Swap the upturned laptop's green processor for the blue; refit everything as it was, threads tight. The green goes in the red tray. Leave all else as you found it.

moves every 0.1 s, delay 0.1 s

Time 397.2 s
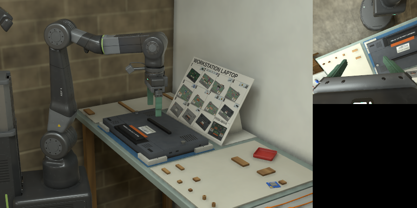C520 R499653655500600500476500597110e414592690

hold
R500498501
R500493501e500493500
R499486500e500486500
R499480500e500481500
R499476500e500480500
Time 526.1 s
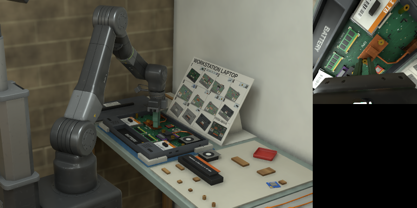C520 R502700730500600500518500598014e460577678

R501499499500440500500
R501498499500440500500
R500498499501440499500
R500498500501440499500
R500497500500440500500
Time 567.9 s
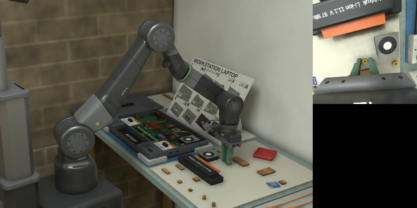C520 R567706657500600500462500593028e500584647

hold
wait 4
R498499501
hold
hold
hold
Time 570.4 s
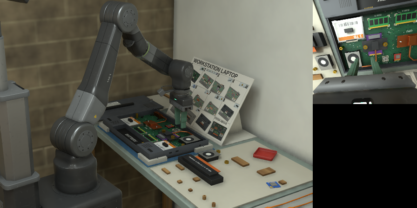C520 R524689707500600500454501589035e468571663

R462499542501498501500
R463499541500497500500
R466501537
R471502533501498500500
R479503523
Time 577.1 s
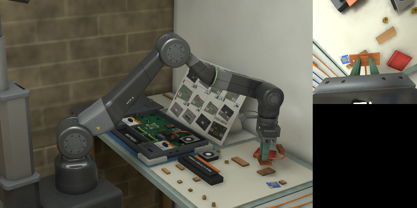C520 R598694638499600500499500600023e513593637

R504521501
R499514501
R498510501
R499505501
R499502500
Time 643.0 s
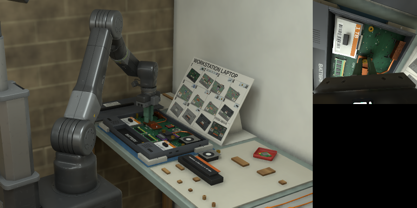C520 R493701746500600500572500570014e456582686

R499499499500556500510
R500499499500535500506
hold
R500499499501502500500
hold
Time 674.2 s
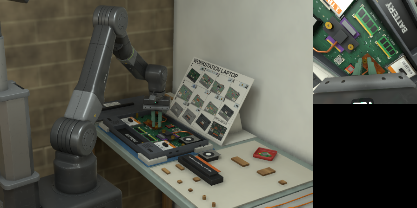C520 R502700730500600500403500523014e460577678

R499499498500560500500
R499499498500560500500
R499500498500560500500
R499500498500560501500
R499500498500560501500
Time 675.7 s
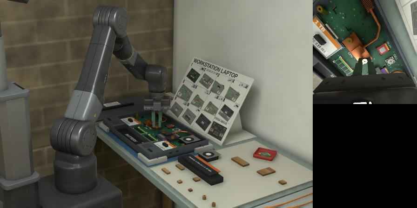C520 R502701730500600500600500502021e460577679

hold
R500500499501496500500
R500500499501475500500
R500499499500453500500
R500499499500442500500
R499499499500440500500
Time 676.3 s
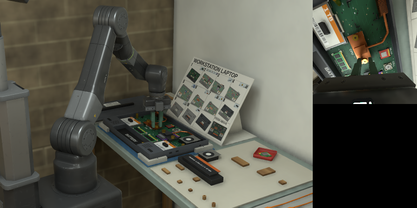C520 R502701730500600500593500537020e460577679

R499499499500440500500
R500499499500440500500
R500499499500440500500
R500499499500440500500
R500499499500440500500
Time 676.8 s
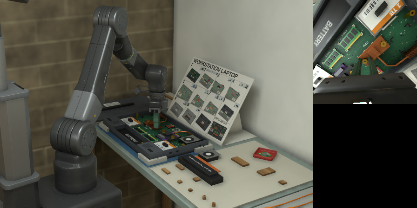C520 R502701730500600500507500600020e460577679

R500500498500440500500
R500500498500440500500
R499499499500440500500
R499499499500440500500
R500499499500440500500
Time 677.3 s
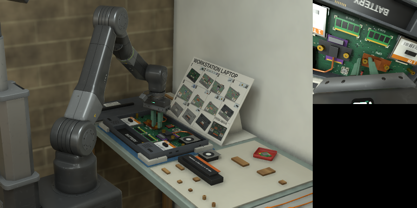C520 R502701730500600500413500550020e460577679

R500499499500441500500
R500499499500441500500
R500499499500440500500
R500499499501440500500
R499500499501440500500
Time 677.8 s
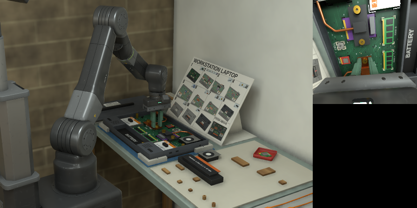C520 R502701730500600500417500444020e460577679

R499499498500440500500
R500499499500440500500
R500499499500440500500
R500500499500440500500
R500499499501444500480
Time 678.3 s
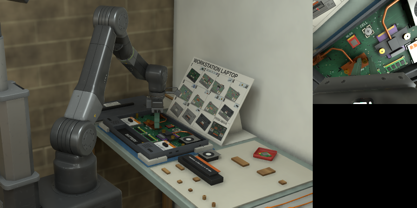C520 R502701730500600500514500401020e460577679

R500499499501465500500
R499499498500487500500
hold
hold
hold
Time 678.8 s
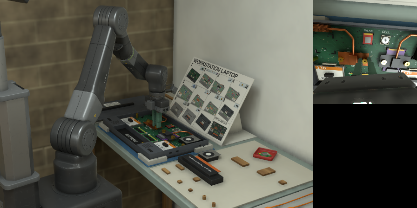C520 R502701730500600500563500423014e460577679

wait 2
R500499499500525500500
R500499499500550500500
R500499499500560500500
R499499499500560500500
R499499499500560500500
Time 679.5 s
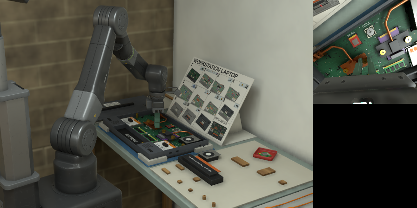C520 R502701730500600500499500400014e460577679

R499499499500560500500
R499499499500560500500
R500499499500560500500
R500499499500560500500
R500499499500560500500
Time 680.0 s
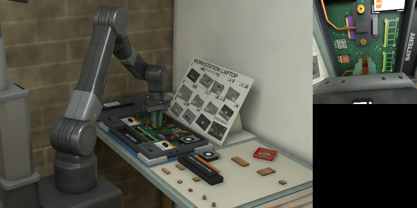C520 R502701730500600500415500448014e460577678

R500499499500560500500
R499499499500560500500
R500499499500560500500
R500499499500560500500
R500499499500560500500
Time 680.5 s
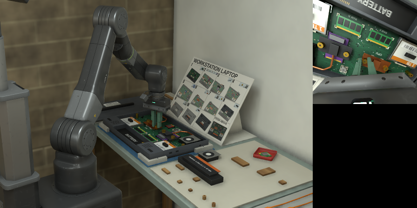C520 R502701730500600500422500563014e460577679

R500499499501560500500
R500499499501560500500
R500499499500560500500
R500499499500560500500
R500499499501560500500
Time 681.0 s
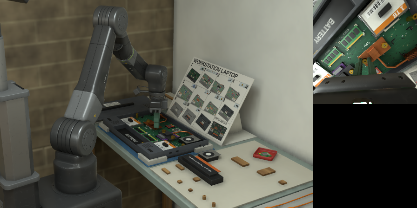C520 R502701730500600500512500599014e460577679

R500499499501560500500
R500499499500560500500
R500499499500560500500
R500499499500555500510
R500499499500535500506
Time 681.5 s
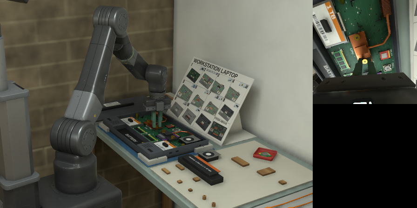C520 R502701730500600500597500522014e460577679

hold
hold
hold
R499500498500500500500
hold
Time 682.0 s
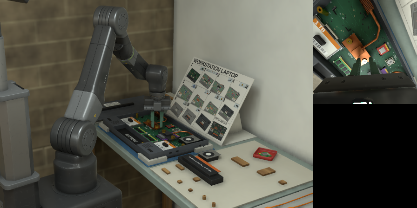C520 R502701730500600500600500502024e460577679

hold
hold
hold
R500499499500496500500
R500499499500475500500
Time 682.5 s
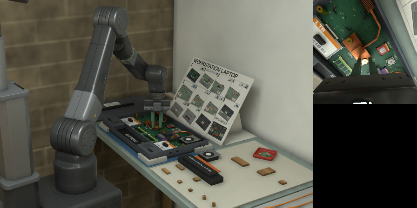C520 R502701730500600500600500503020e460577679

R500499499501453500500
R499499499501442500500
R499499499500440500500
R500499499500440500500
R500499499500440500500
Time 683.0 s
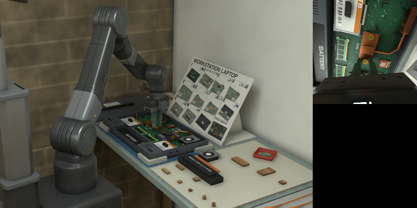C520 R502701730500600500568500574020e460577679

R500499498500440500500
R500499499500440500500
R500499499500441500500
R500500499500441500500
R499500499500440500500
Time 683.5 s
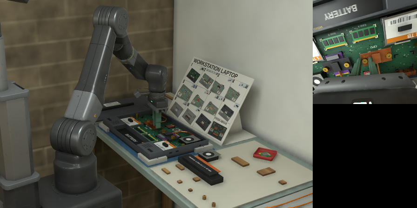C520 R502701730500600500464500593020e460577679

R499499499501440500500
R500499498501440500500
R500499498500440500500
R500499499500440500500
R500499500500440500500
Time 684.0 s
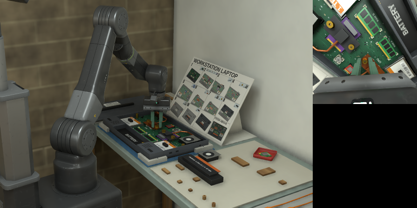C520 R502701730500600500400500497020e460577679

R500499499500440499500
R499499499500440499500
R499499498500440500500
R500499499500440500500
R500499499500440500500
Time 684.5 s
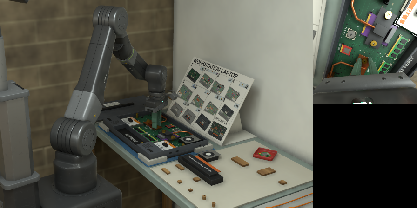C520 R502701730500600500460500408020e460577679

R500500499500440500500
R500500499500440500500
R500499499501444500479
R500499499501465500500
R500499498500488500500
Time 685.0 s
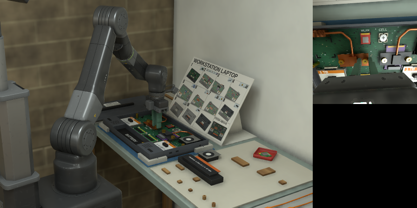C520 R502701730500600500560500420020e460577679

hold
R499499499500500500500
hold
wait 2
R500499499500525500500
R500499499500550500500
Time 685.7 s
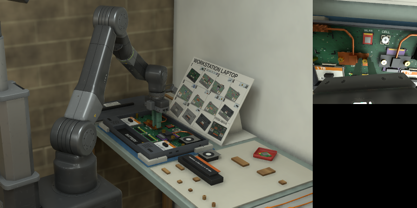C520 R502701730500600500563500422014e460577679

R500499499500559500500
R500499499500559500500
R500499499500560500500
R500499499500560500500
R500499499500560500500
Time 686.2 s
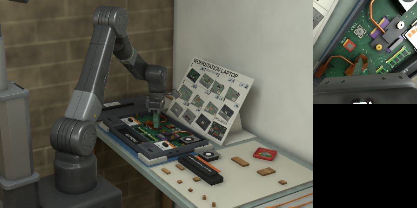C520 R502701730500600500466500406014e460577679

R500499499500560500500
R500499499500560500500
R500499499500560500500
R500499499500560500500
R500498499500560500500
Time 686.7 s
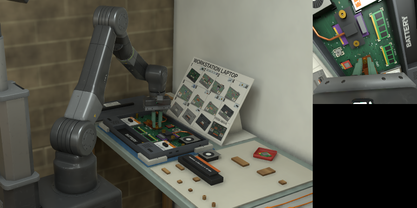C520 R502701730500600500401500490014e460577679

R500498499500560500500
R500498499500560500500
R500498499500560500500
R500497499500560500500
R500497499500560500500
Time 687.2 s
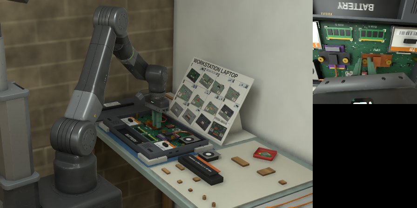C520 R502701730500600500447500585014e460577679

R500497499500560500500
R500497499500560500500
R500497499500560500500
R500497499500561500500
R499498499500561500500
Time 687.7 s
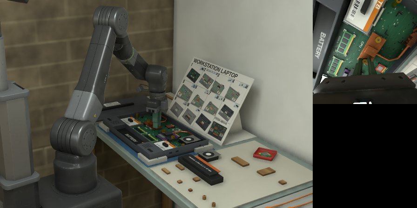C520 R502701730500600500553500585015e460577679

R499498499500560500500
R500498499500557500500
R500498498500536500500
R500498498500514500500
hold
